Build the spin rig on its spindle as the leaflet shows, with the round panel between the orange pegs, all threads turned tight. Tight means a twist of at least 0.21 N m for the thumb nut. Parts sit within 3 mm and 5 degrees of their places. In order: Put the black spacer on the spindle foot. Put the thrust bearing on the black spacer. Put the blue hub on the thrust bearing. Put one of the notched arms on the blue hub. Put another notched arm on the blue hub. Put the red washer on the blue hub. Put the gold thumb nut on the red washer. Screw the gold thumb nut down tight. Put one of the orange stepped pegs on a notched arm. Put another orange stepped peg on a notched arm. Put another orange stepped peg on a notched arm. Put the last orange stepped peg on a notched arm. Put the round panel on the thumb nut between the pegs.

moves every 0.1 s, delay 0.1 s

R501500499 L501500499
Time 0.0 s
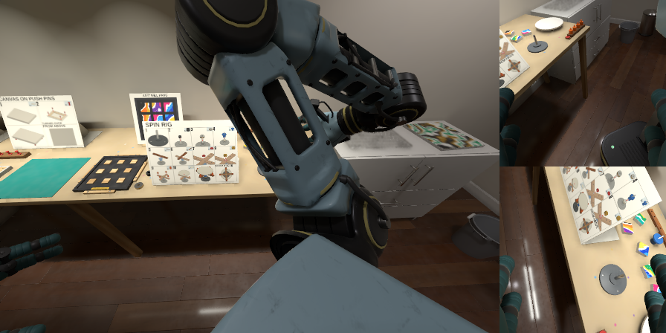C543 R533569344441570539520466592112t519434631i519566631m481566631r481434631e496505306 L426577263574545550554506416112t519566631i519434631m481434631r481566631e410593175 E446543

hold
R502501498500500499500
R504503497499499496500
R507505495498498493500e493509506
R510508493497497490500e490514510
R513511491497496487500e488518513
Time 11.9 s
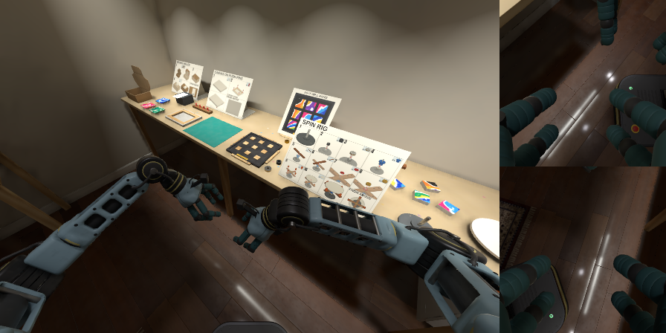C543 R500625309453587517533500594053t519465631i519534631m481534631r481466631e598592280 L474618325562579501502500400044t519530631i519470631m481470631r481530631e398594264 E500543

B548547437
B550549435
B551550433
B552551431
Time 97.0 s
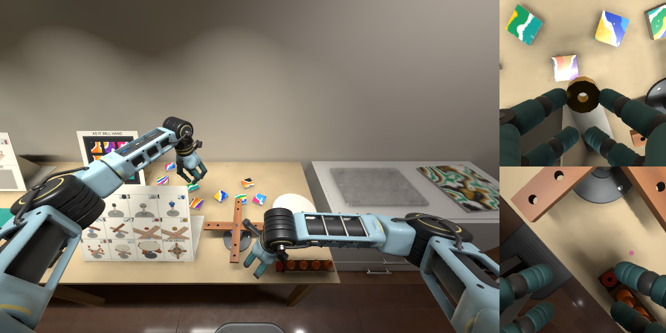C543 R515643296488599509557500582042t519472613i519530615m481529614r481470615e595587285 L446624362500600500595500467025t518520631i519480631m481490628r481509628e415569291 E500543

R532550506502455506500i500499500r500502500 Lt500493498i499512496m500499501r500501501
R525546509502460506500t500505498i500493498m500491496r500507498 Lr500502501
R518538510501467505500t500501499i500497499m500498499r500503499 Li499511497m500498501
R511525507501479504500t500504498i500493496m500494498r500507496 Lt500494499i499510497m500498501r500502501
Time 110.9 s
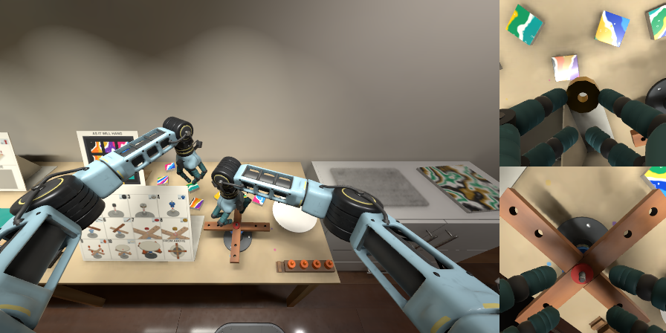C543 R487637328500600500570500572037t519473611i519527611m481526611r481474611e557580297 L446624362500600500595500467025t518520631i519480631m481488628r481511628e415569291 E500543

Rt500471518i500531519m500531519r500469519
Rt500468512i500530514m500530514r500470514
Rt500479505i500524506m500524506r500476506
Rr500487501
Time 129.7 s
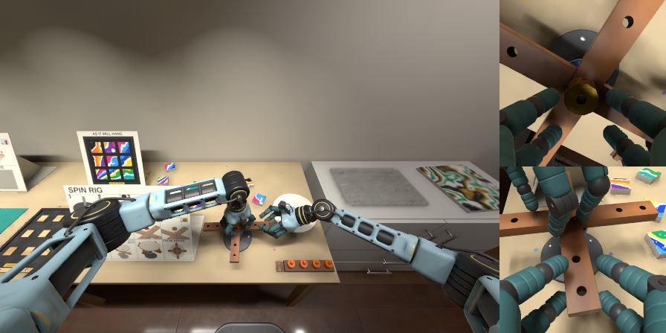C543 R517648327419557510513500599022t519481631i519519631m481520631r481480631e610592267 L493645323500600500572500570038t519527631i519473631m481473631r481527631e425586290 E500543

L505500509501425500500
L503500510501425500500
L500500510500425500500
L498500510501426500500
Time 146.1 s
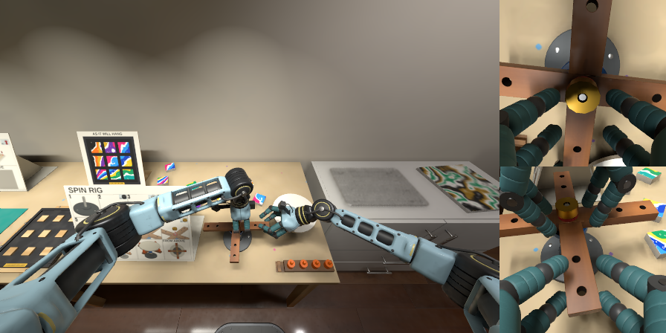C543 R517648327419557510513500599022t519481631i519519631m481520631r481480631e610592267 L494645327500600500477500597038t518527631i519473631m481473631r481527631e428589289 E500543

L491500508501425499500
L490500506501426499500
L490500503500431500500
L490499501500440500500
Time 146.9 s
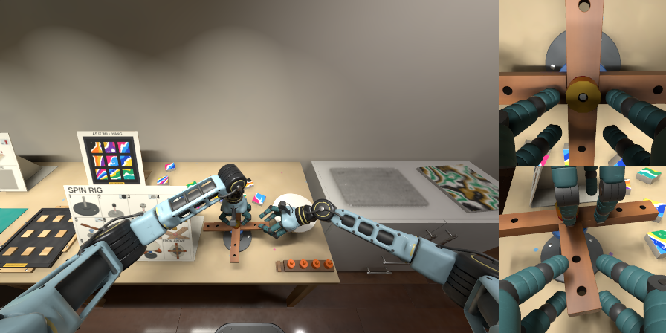C543 R517648327419557510513500599022t519481631i519519631m481520631r481480631e610592267 L490645330500600500400500494038t518527631i519473631m481473631r481527631e429597284 E500543

hold
hold
L499499499t500495500i500505500m500505500r500496500
hold
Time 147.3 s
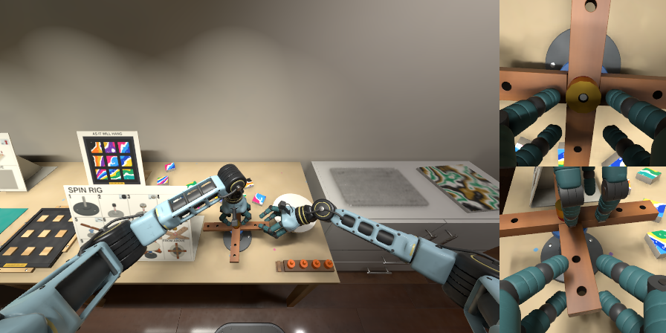C543 R517648327419557510513500599022t519481631i519519631m481520631r481480631e610592267 L489645330500600500400500491038t518527631i519473631m481473631r481527631e429597284 E500543

Lt500495500i500505500m500505500r500496500
Lt500495500i500505500m500505500r500496500
L500500499t500496500i500505500m500505500r500496500
L500502499500502500500t501500500i500501500r500496501
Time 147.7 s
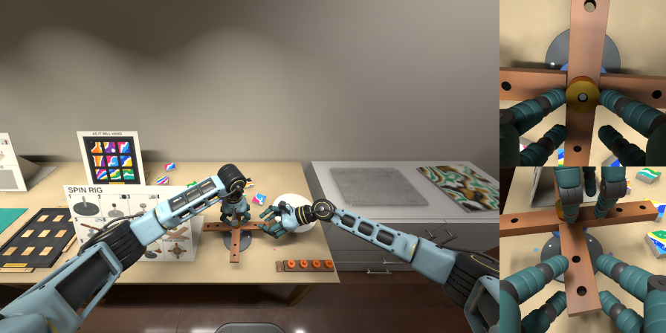C543 R517648327419557510513500599022t519481631i519519631m481520631r481480631e610592267 L489645330500600500400500491027t518521631i519478631m481479631r481522631e429597284 E500543

L502502499500514500500t500495499i500507498m500506498r500495499
L504502499500529500500t500486495i500521492m500519492r500482493
L507501498500547500500t500478491i500531485m500528485r500473486
L509500496500560500500t500481492i500528487m500520490r500480490
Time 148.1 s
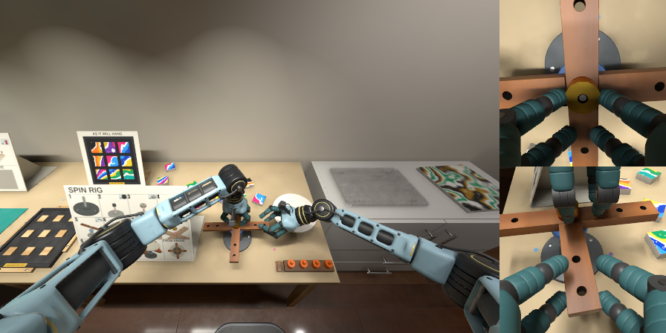C543 R517648327419557510513500599022t519481631i519519631m481520631r481480631e610592267 L490646330500600500400500510023t519520631i519480631m481492627r481510628e429596284 E500543

L509500494500569500500t500485494i500524490m500507497r500492497
L508500492500572500500t500487496i500521492m500504499r500496499
L507500490500574500500t500489496i500519493m500502499r500498499
L505500488500574500500t500490497i500517494m500501500r500499500
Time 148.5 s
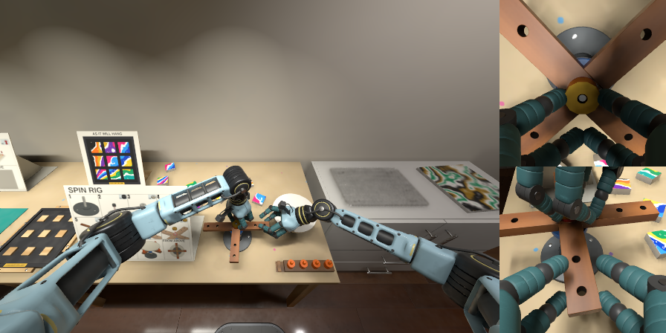C543 R517648327419557510513500599022t519481631i519519631m481520631r481480631e610592267 L494646328500600500442500581023t519519631i519480631m481495626r481507627e429592288 E500543

L503500488500575500500t500491497i500515495m500499500r500501500
L500500487499575500500i500514495
L497500488499575500500t500492497i500513495m500499500r500501500
L495500488499574500500
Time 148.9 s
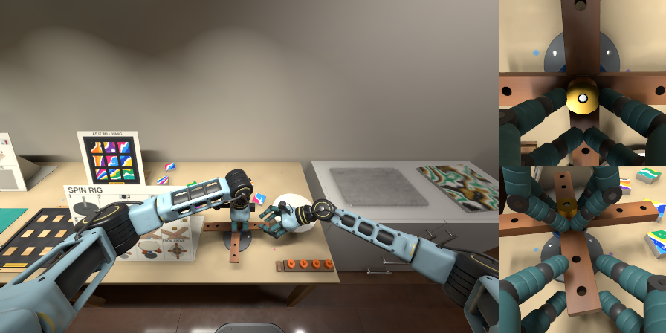C543 R517648327419557510513500599022t519481631i519519631m481520631r481480631e610592267 L494646325500600500511500599024t519520631i519480631m481493627r481509627e427589289 E500543

L493500489500574500500t500490497i501515495m500501500r500499500
L491500491500574500500t500488496i501518493m500504498r500496498
L490500492500575500500t500487496i501520492m500506497r500494497
L488500495499575500500
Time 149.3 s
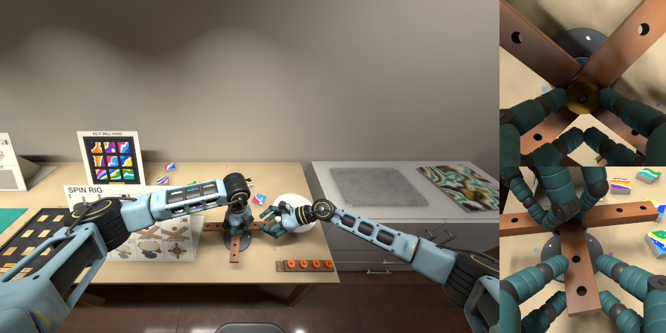C543 R517648327419557510513500599022t519481631i519519631m481520631r481480631e610592267 L493646322500600500581500559024t519520630i519480631m481494626r481508627e424585290 E500543

L488500497499575500500i501520493m500504498r500496498
L487500500499574500500t499488496i501519493
L488500502500574500500
L488500504500575500500
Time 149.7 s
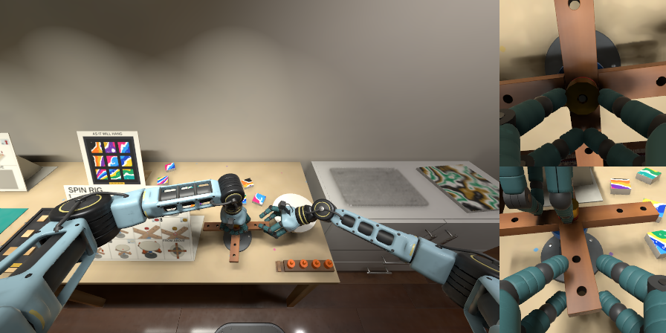C543 R517648327419557510513500599022t519481631i519519631m481520631r481480631e610592267 L488646321500600500595500470023t518519630i519480631m481495626r481507626e419579291 E500543

L490500506500575500500t500489496i501519493m500503499r500497499
L491500508499575501500
L493500510499574501500
L496500511500574500500
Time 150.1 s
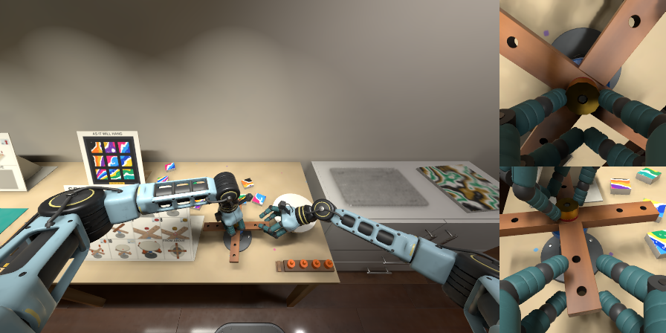C543 R517648327419557510513500599022t519481631i519519631m481520631r481480631e610592267 L486646324500600500542500409024t518520630i519480631m481495626r481508627e418575292 E500543

L498500511500575500500
L500500511500573500500
L502500509500566500500
L503500507500554500500
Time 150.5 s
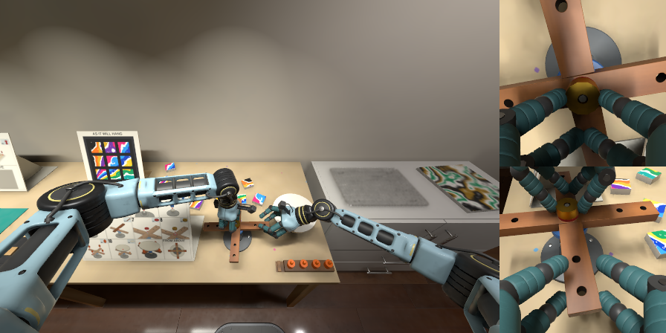C543 R517648327419557510513500599022t519481631i519519631m481520631r481480631e610592267 L485646327500600500472500404023t518520630i519480631m481495626r481508627e419573293 E500543

L502500504500536500500
L501500502t500488496i501519493m500504498r500496498
Li501519493
Li501519492
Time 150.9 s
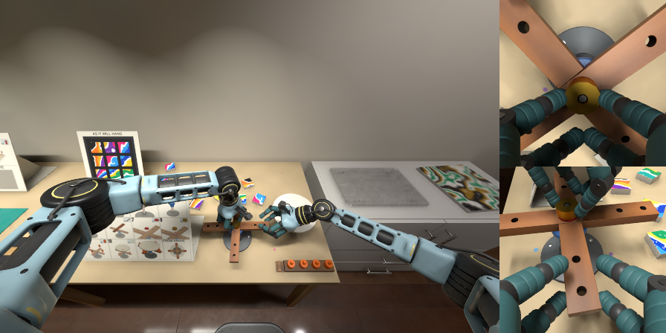C543 R517648327419557510513500599022t519481631i519519631m481520631r481480631e610592267 L486646329500600500437500422023t518520630i519480631m481495626r481508627e421572294 E500543

Li501519492
Li501519492
L500499499t500494498i501510497m500502499r500498499
L499498499t500499500i500500501m500500501r500500501
L499497499t500502500i500498500m500498500r500502500
Lt500504500i500496500m500496500r500504500
L499498498500493500500t500507500i500494500m500487502r500511502
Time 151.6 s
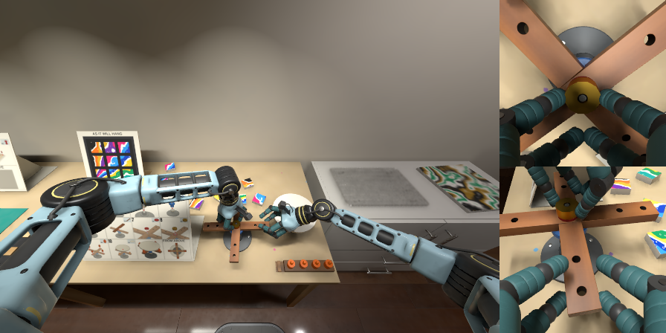C543 R517648327419557510513500599022t519481631i519519631m481520631r481480631e610592267 L486646329500600500437500423027t519521631i519478631m481494627r481509627e421572294 E500543

L498499496500480500500t500507500i500494500m500484503r500514503
L497499493500462500500t500502500i500497500m500485503r500513503
L496500491500446500500m500490503r500509502
L497500489500434500500m500494502
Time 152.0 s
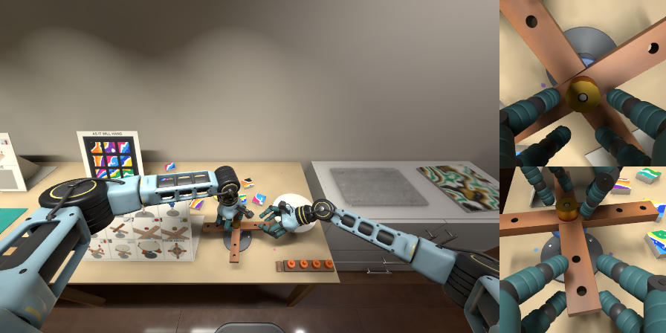C543 R517648327419557510513500599022t519481631i519519631m481520631r481480631e610592267 L486645328500600500452500412039t519528630i519473631m481480629r481521630e420572293 E500543

L499500488500429500500t500500501r500503501
L501499488501426500500
L503500488501426500500m500499500
L506499489501425500500m500499500r500501500
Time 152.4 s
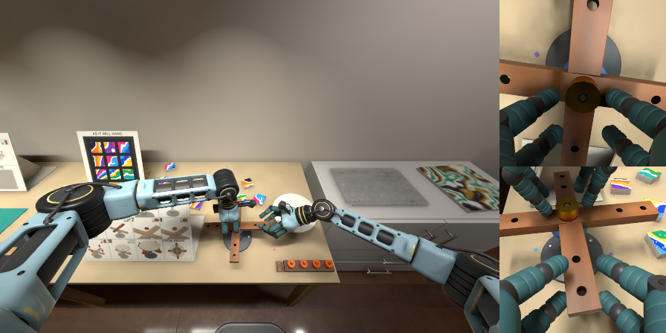C543 R517648327419557510513500599022t519481631i519519631m481520631r481480631e610592267 L485645324500600500535500406038t519527631i519473631m481474631r481526631e418575291 E500543

L508500490500426500500
L509499492500426500500
L510500494500425500500
L511499497501425500500
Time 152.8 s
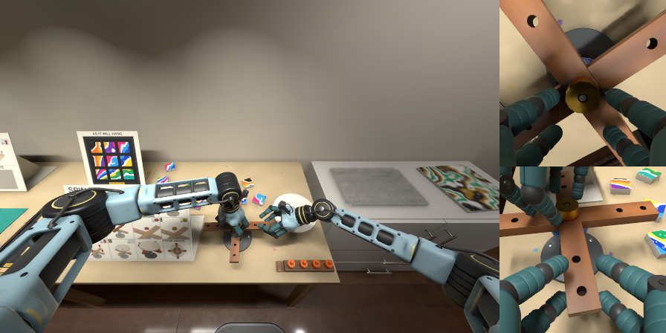C543 R517648327419557510513500599022t519481631i519519631m481520631r481480631e610592267 L488645321500600500593500462038t519527631i519473631m481473631r481527631e419579291 E500543

L512500499501425500500
L511500501501426500500
L511500503501426499500
L509500506501426500500
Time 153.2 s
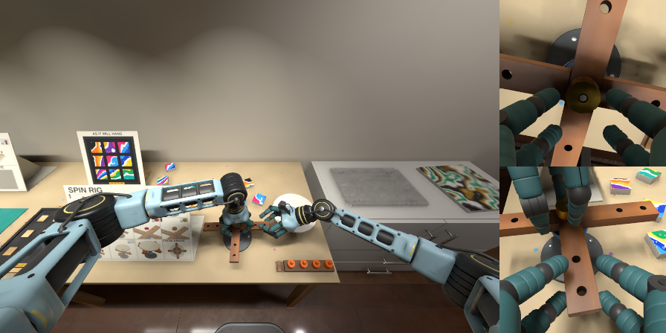C543 R517648327419557510513500599022t519481631i519519631m481520631r481480631e610592267 L492645322500600500590500543038t519527631i519473631m481473631r481527631e423583290 E500543

L507499508501425500500e513516496
L505499509500425500500e512515496
L503500510501425499500
L501500510501426500500
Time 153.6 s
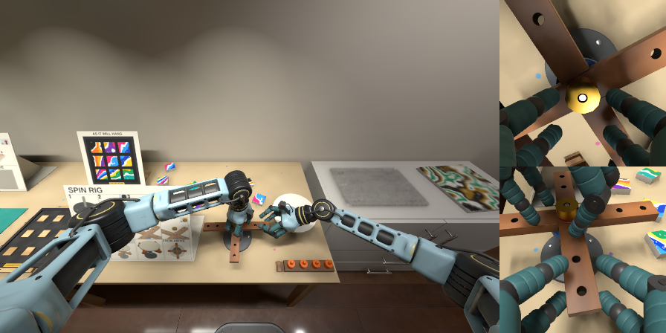C543 R517648327419557510513500599022t519481631i519519631m481520631r481480631e610592267 L494645324500600500539500592038t519527631i519473631m481473631r481527631e426586290 E500543

L498500510501426500500
L496499510500426500500
L494500509500425500500
L491500508501425500500
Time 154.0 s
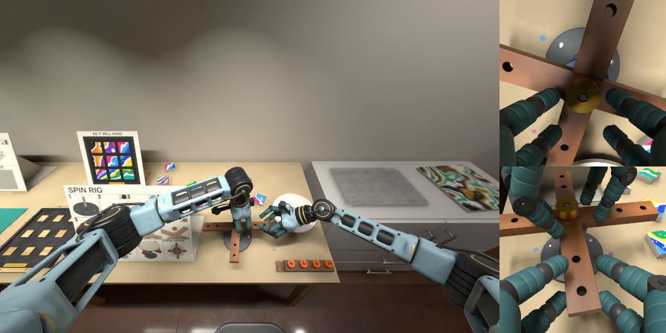C543 R517648327419557510513500599022t519481631i519519631m481520631r481480631e610592267 L494645328500600500449500586038t519527631i519473631m481473631r481527631e429591288 E500543

L490500506501426500500
L489499504501431500500
L490499502500439500500
L493500500500455500500
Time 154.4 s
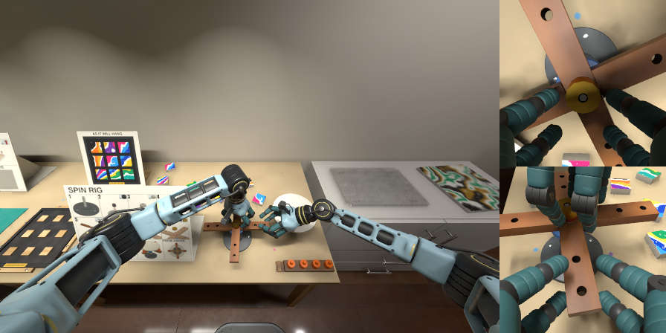C543 R517648327419557510513500599022t519481631i519519631m481520631r481480631e610592267 L491645330500600500405500531038t519527631i519473631m481473631r481527631e429594286 E500543

L495500500500473500500
L498500499
hold
hold
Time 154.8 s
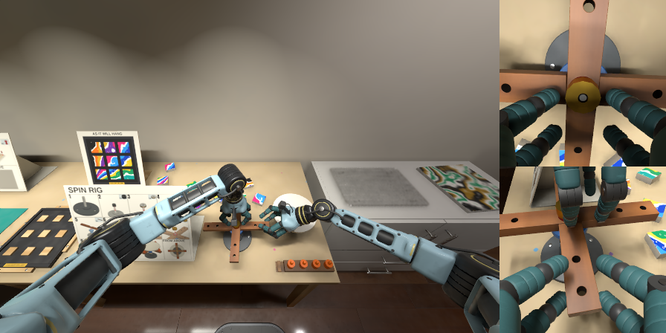C543 R517648327419557510513500599022t519481631i519519631m481520631r481480631e610592267 L489646330500600499400500492038t519527631i519473631m481473631r481527631e429596284 E500543

hold
Lt500493500i500506500m500506500r500494500
L499499499501500500500t500495500i500504500m500504500r500496500
Lt500492497i500512497m500512497r500488497
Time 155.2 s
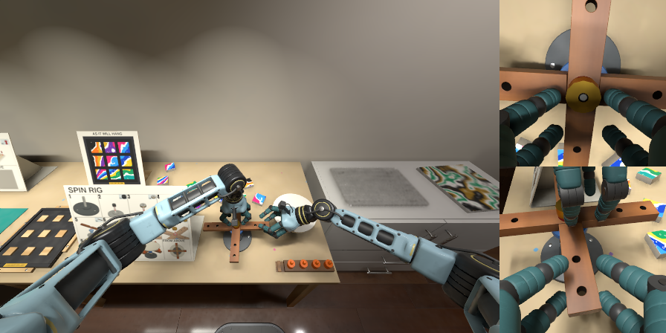C543 R517648327419557510513500599022t519481631i519519631m481520631r481480631e610592267 L489645330500600500400500491031t519523632i519476631m481477631r481524631e429596284 E500543

L499500499t500483493i500525490m500525490r500475490
L500501499t500476489i500536482m500535482r500465482
L500502499500503500500t500476489i500536480m500529483r500471483
L502502499500514500500t500475489i500537480m500520488r500480488
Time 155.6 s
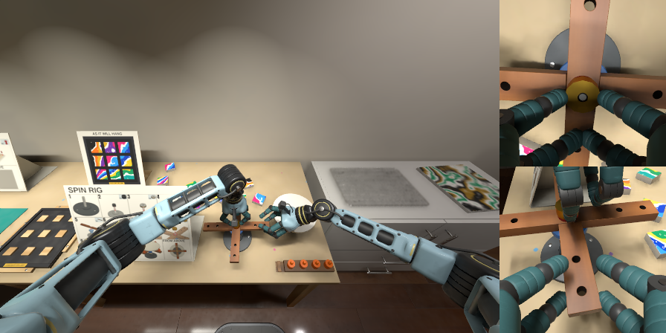C543 R517648327419557510513500599022t519481631i519519631m481520631r481480631e610592267 L489646331500600500400500491023t518520630i519480630m481495625r481505625e428596284 E500543

L504501498500528500500t500480493i500530486m500513494r500487494
L507501497500546500500m500514493
L509501496500560500500t500477491i500534483m500517490r500483491
L509501494500568500500t500475489i500537480m500520487r500480487
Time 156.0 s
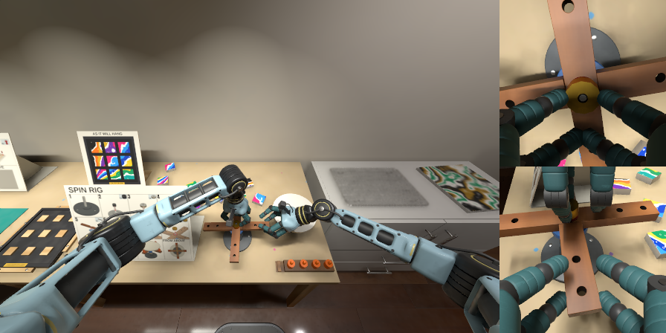C543 R517648327419557510513500599022t519481631i519519631m481520631r481480631e610592267 L491646330500600500403500524023t519519630i519480630m481495626r481506626e429595286 E500543

L508501492500572500500
L507501490500573501500
L505501489500574501500
L503501488500574500500
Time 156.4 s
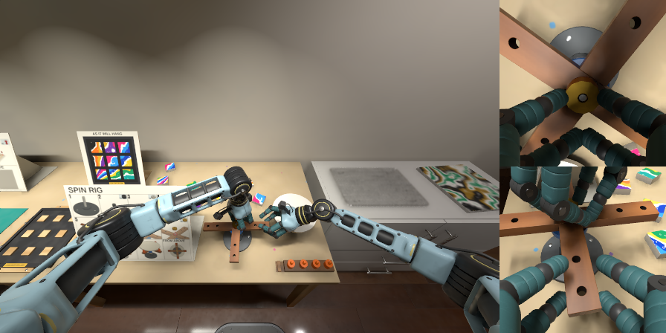C543 R517648327419557510513500599022t519481631i519519631m481520631r481480631e610592267 L494646328500600500458499591023t519519630i519481630m481495626r481505626e428590289 E500543

L500501487499574500500
L497501487499574500500
L495501488500574500500
L493501489500573500500
